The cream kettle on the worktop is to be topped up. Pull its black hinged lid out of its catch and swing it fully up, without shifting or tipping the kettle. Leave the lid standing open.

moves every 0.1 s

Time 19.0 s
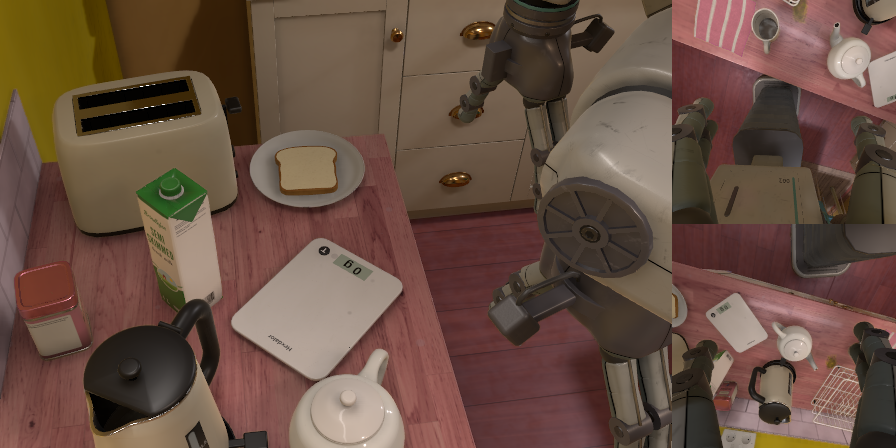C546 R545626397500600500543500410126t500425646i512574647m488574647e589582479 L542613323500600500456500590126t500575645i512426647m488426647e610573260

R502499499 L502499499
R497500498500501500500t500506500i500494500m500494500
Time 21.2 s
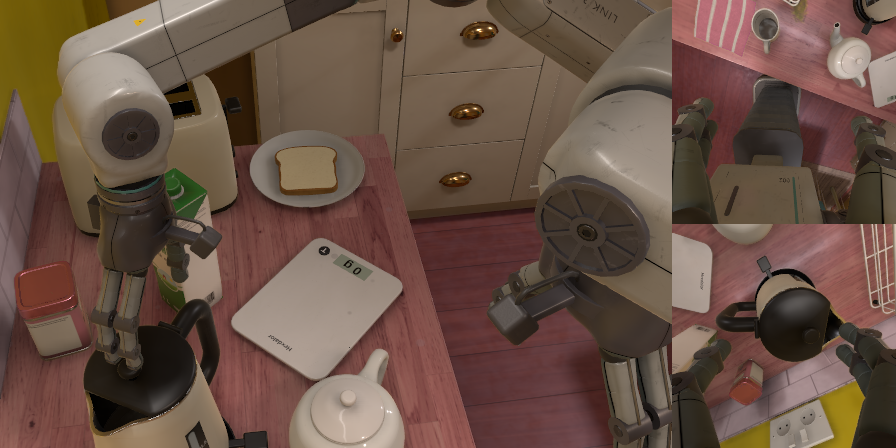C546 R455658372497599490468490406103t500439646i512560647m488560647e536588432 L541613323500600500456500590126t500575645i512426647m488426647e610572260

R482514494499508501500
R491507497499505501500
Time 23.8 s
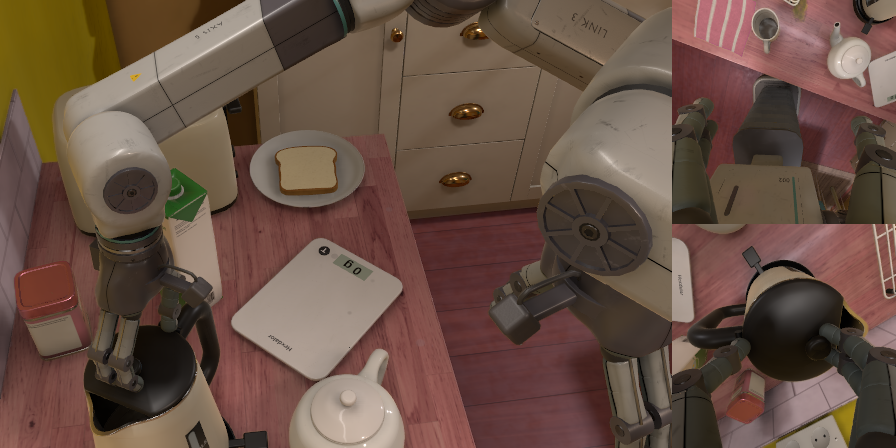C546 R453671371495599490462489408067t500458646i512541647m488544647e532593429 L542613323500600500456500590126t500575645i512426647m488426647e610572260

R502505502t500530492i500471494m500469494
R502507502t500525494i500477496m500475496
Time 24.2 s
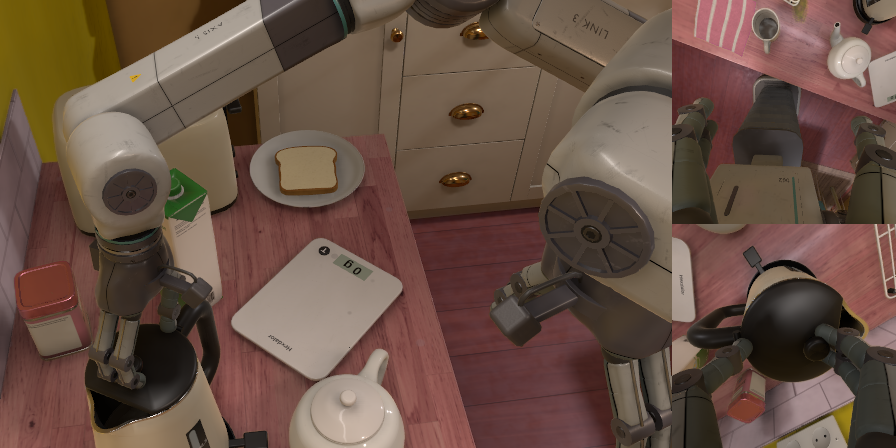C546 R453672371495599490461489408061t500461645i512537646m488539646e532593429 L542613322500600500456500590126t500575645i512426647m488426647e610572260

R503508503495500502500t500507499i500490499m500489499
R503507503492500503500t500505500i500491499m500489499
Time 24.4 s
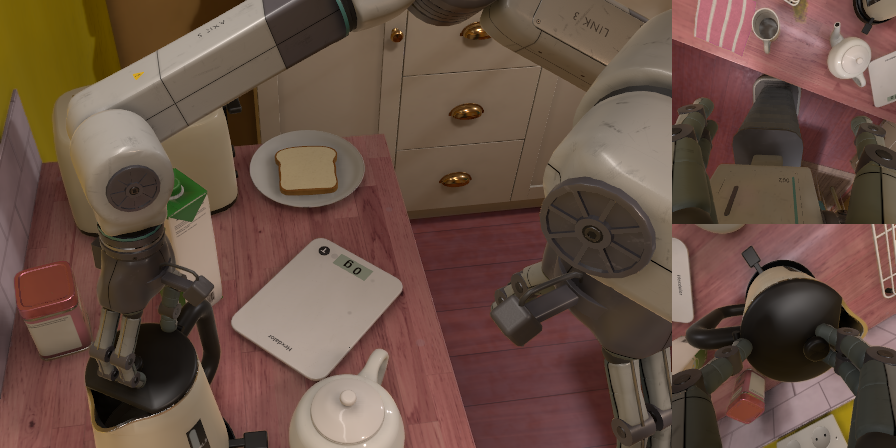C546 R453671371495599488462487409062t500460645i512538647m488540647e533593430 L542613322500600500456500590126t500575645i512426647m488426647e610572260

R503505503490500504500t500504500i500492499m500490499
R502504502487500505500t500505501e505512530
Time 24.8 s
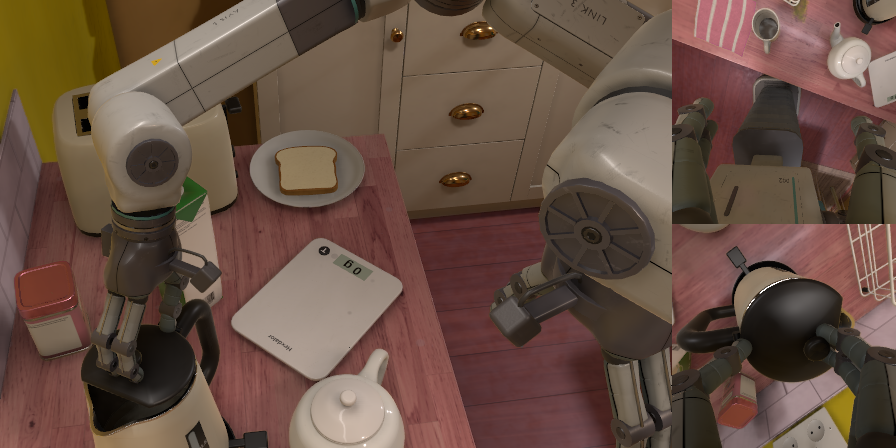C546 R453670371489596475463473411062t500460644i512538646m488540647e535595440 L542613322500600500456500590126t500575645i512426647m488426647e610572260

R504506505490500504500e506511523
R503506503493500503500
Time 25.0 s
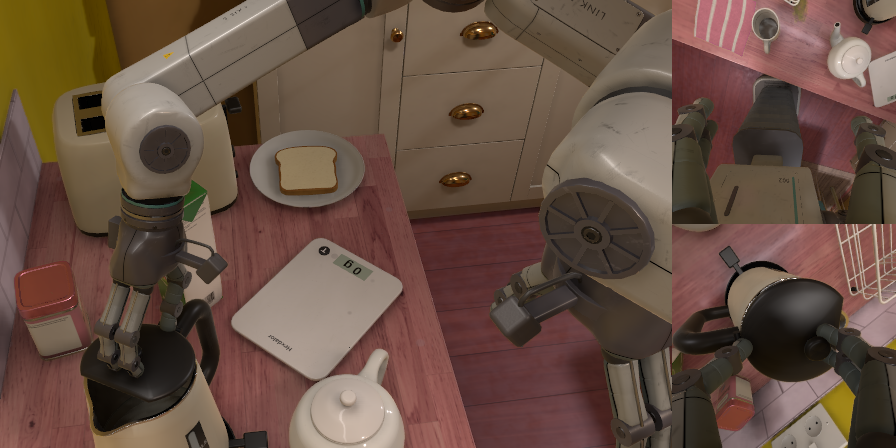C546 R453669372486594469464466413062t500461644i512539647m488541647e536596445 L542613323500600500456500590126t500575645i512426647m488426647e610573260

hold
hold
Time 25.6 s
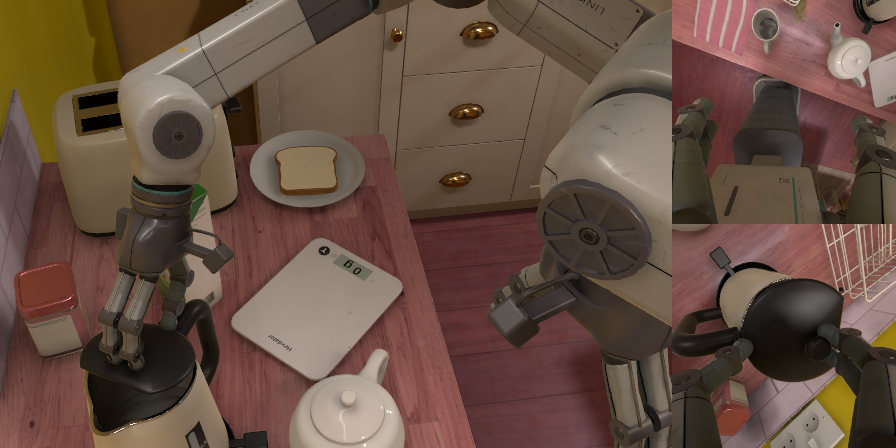C546 R454668373483590460465457417063t500461644i512540647m488543647e539599451 L542613322500600500456500590126t500575645i512426647m488426647e610573260

R505496508488500505500t500497500i500501500m500501500
R506493510488500505500t500495500i500501500m500501500
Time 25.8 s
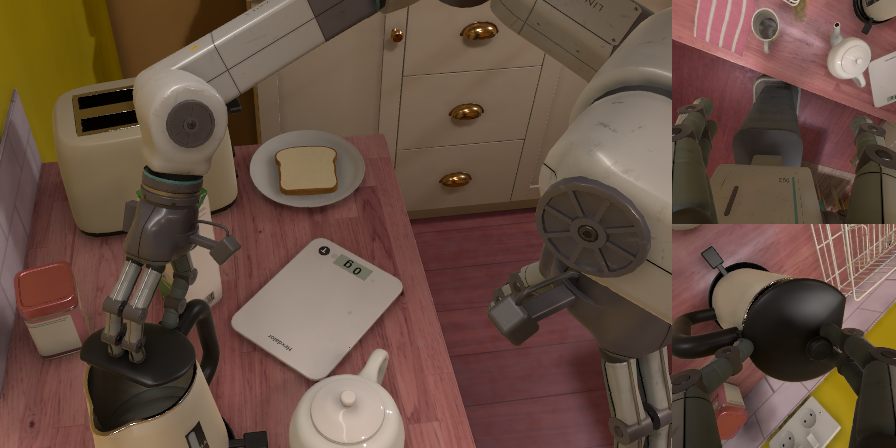C546 R454668374480586453467449421066t500461644i512543647m488545647e541602457 L542613323500600500456500590126t500575645i512426647m488426647e610573260

R507492512488500505500t500492500i500503500m500503500
R508492513489500505500t500492501i500505500m500505500
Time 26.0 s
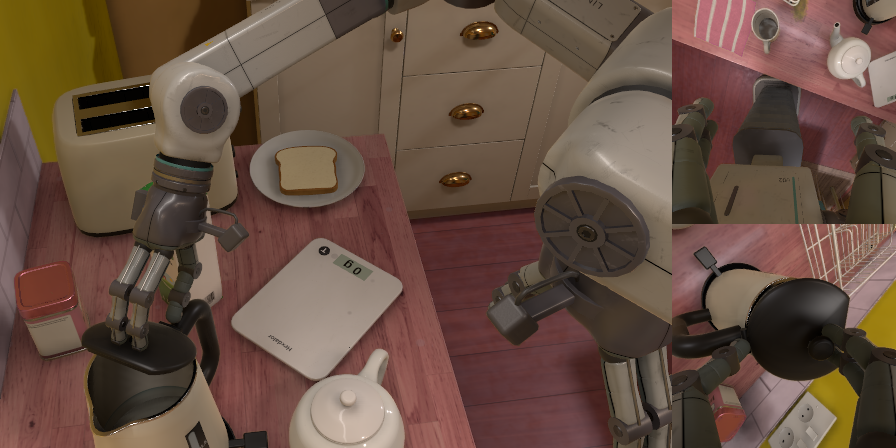C546 R455666376477581446469441425071t500457644i512545647m488547647e545606463 L541613323500600500456500590126t500575645i512426647m488426647e610572260

R508492515491500504500i500505500m500505500
R508491516493500503500i500504500
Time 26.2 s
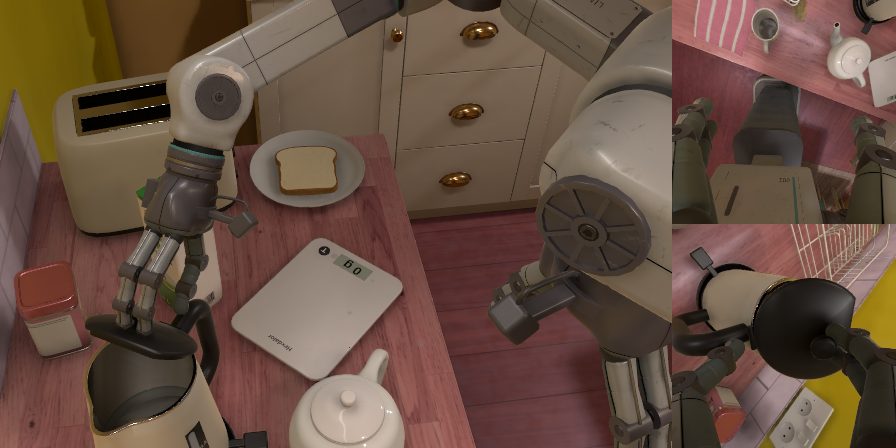C546 R456665379475576440471435430080t500452645i512548647m488550647e548610469 L542613323500600500456500590126t500575645i512426647m488426647e610572260

R509491515495500502500
R509492515497500501500
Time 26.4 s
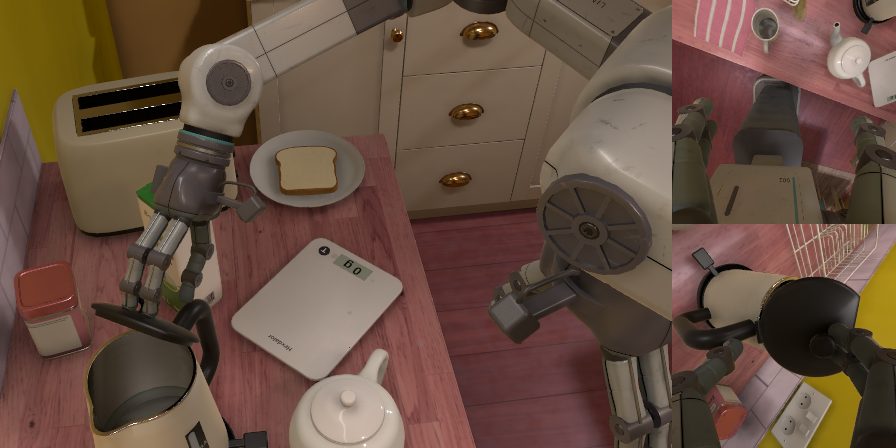C546 R458663383474573437472432432082t500451645i512550647m488551647e551613473 L542613323500600500456500590126t500575645i512426647m488426647e610572260

R509493515498500501500i500499500m500498500
R508495514i500498500m500497500
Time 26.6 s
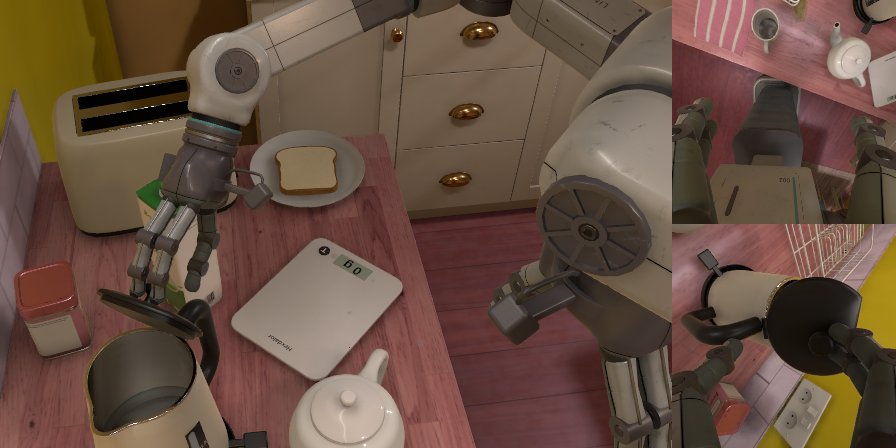C546 R459662386473572436472431434082t500451645i512550647m488551647e554616476 L542613323500600500456500590126t500575645i512426647m488426647e610572260

R507497511
R506498508
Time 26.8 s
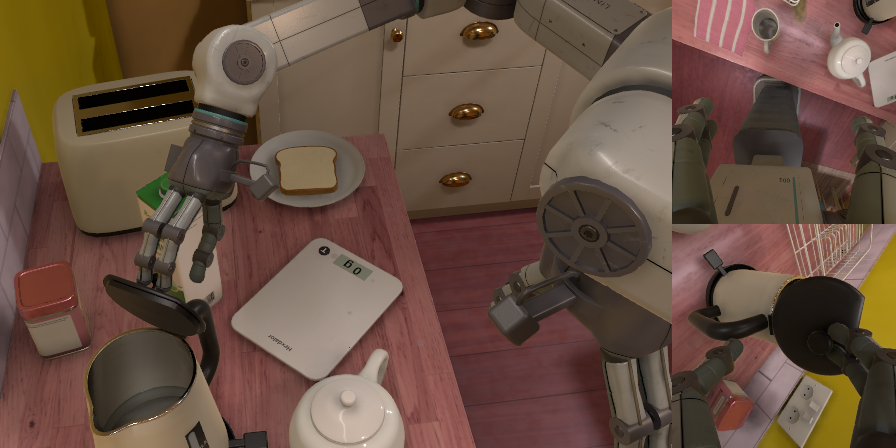C546 R460662389473572436472430434081t500451645i512549647m488549647e556618478 L542613323500600500456500590126t500575645i512426647m488426647e610573260

R505498506
R503498504
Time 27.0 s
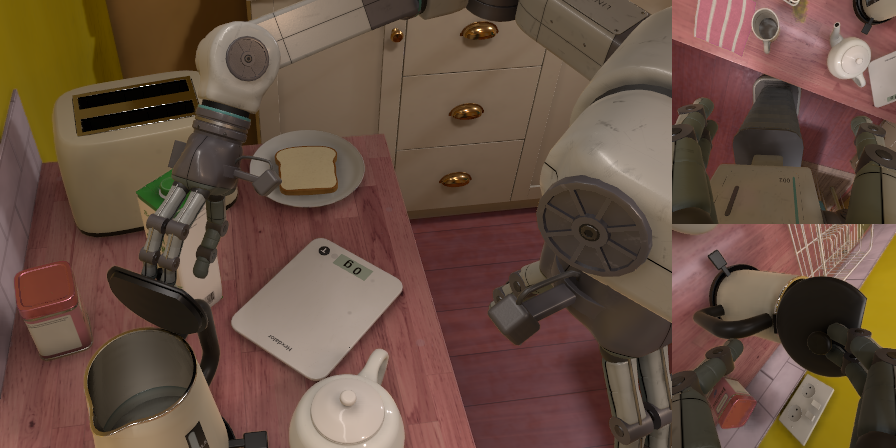C546 R461662390473572436472430434080t500451645i512549647m488549647e557619478 L542613323500600500456500590126t500575645i512426647m488426647e610573260

hold
R502498500
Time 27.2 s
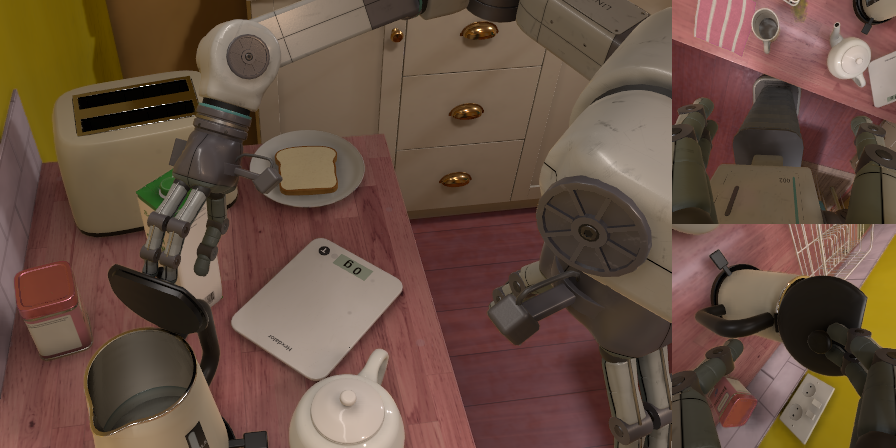C546 R461661391473572436472431434080t500451645i512549647m488549647e557619479 L542613323500600500456500590126t500575645i512426647m488426647e610573259

Ri500499500
hold
R502497500t500496500i500503500m500503500
R502493499t500490500i500509500m500509500
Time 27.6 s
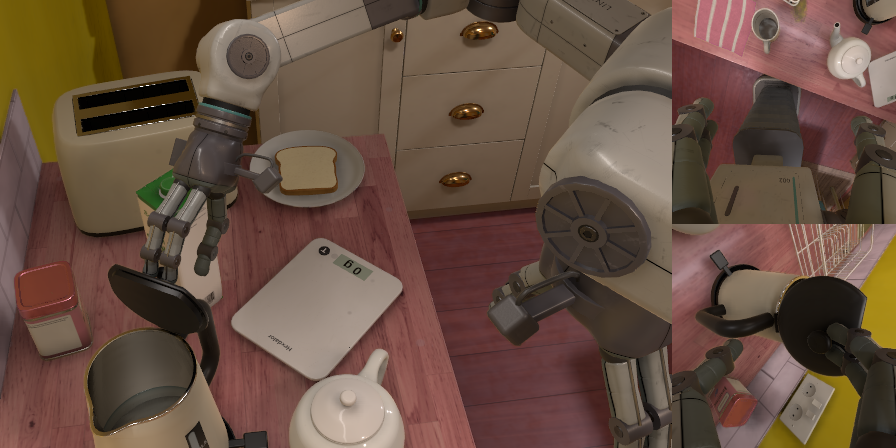C546 R461661391473572436472431434081t500451645i512549647m488549647e557619479 L542613323500600500456500590126t500575645i512426647m488426647e610573260

R502487499t500488500i500512500m500511500
R502479499i500509500
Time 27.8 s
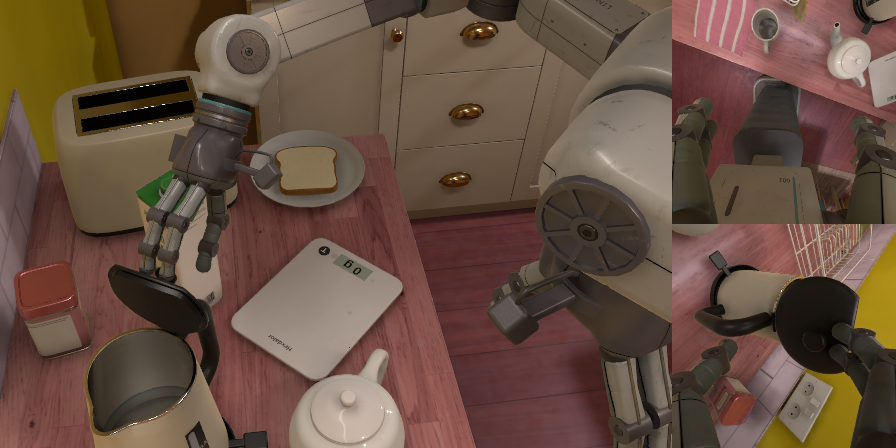C546 R461660391473572436472431434091t500446645i512553647m488553647e557619479 L542613323500600500456500590126t500575645i512426647m488426647e610573260

R503472501
R505464505
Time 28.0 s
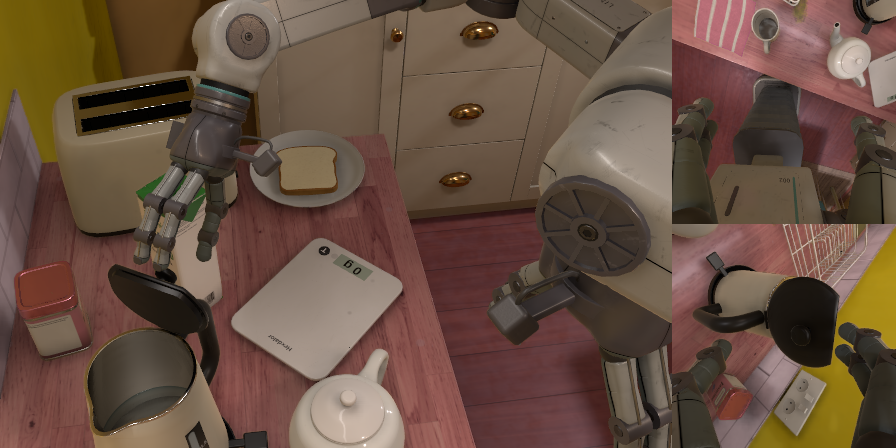C546 R461655391473572436472431434102t500440645i512559647m488559647e557618479 L542613323500600500456500590126t500575645i512426647m488426647e610573260

R506462509
R507464511e502498501
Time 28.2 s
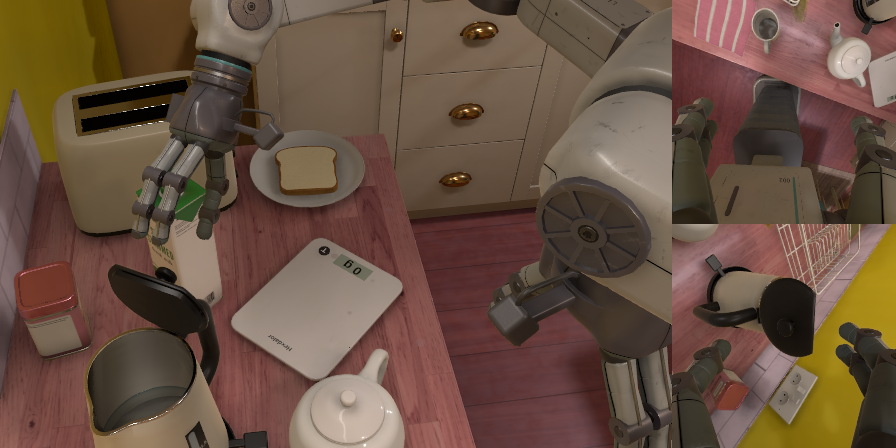C546 R462646393473572436472430434103t500439645i512560647m488560647e558617479 L542613323500600500456500590126t500575645i512426647m488426647e610572260

R507467512e501501501
R506476509
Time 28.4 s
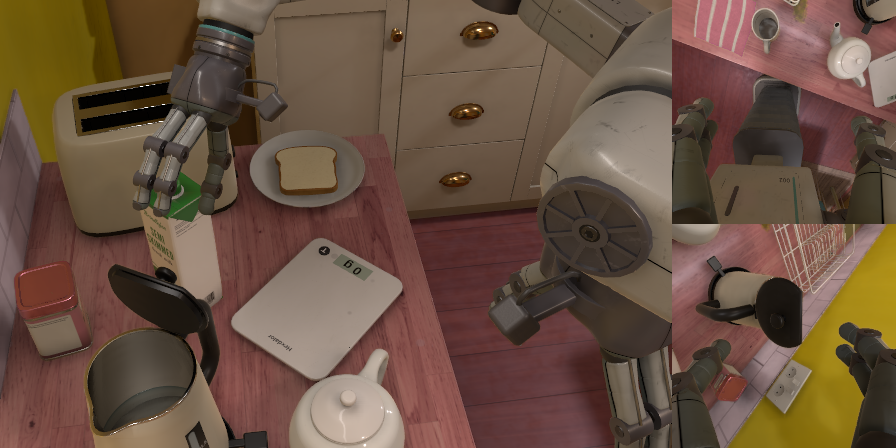C546 R463639396473572436472430434104t500439645i512560647m488560647e559618480 L542613323500600500456500590126t500575645i512426647m488426647e610573260

R505483506
R503491503
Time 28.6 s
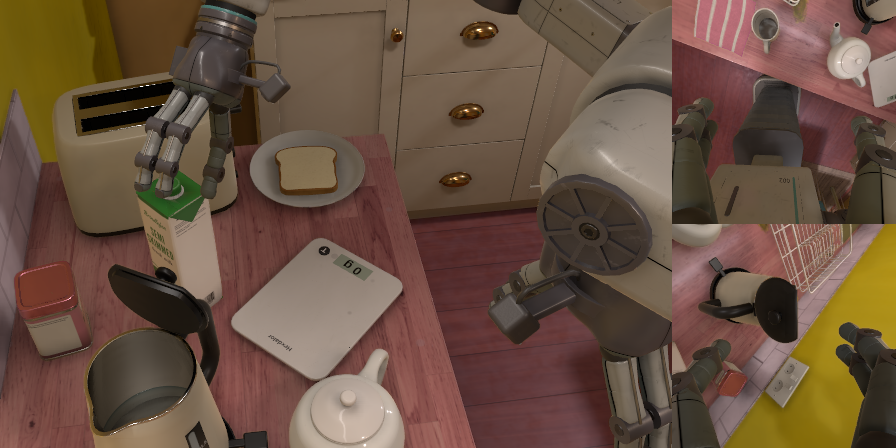C546 R464636397473572436472431434104t500439645i512560647m488560647e559618480 L542613323500600500456500590126t500575645i512426647m488426647e610572260

hold
R502498499
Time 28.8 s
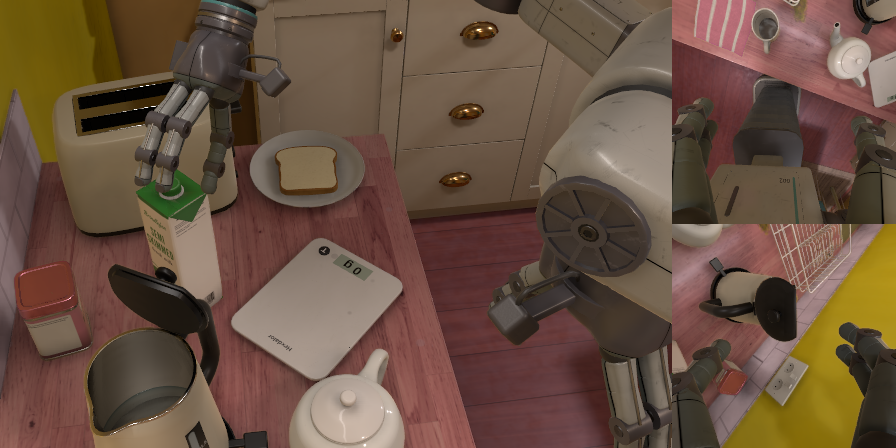C546 R464635398473572436472431434104t500439645i512560647m488560647e559618480 L542613323500600500456500590126t500575645i512426647m488426647e610572259

hold
hold
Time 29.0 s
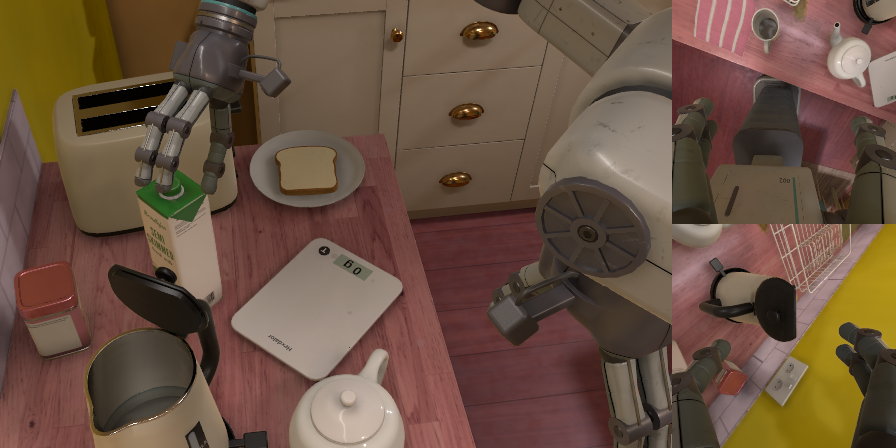C546 R464635398473572436472431434104t500439645i512560647m488560647e559618480 L541613323500600500456500590126t500575645i512426647m488426647e610572259

hold
hold
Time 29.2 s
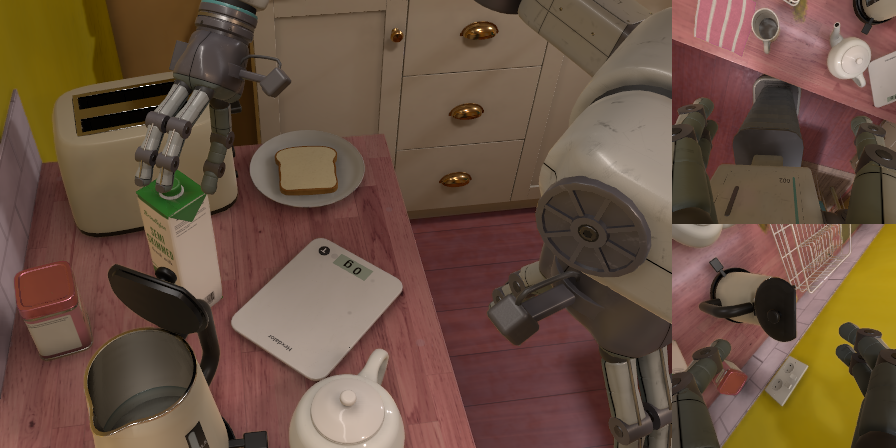C546 R464635398473572436472431434104t500439645i512560647m488560647e559618480 L542613323500600500456500590126t500575645i512426647m488426647e610572259

hold
hold
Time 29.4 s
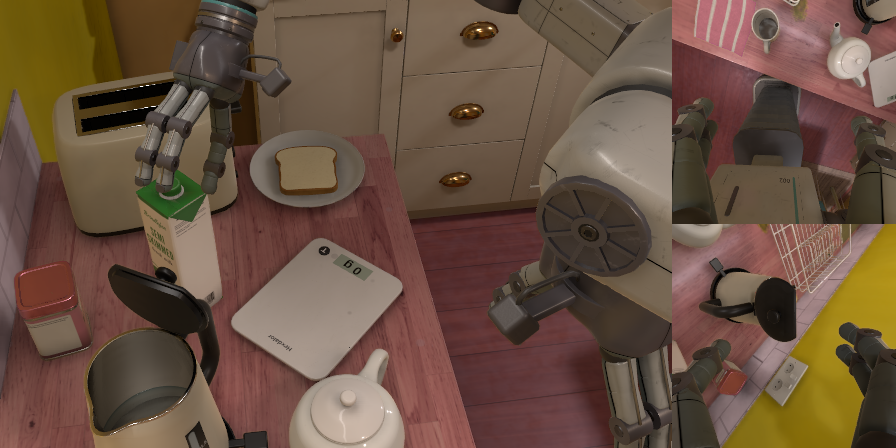C546 R464635398473572436472431434104t500439645i512560647m488560647e559618480 L542613323500600500456500590126t500575645i512426647m488426647e610572259

done
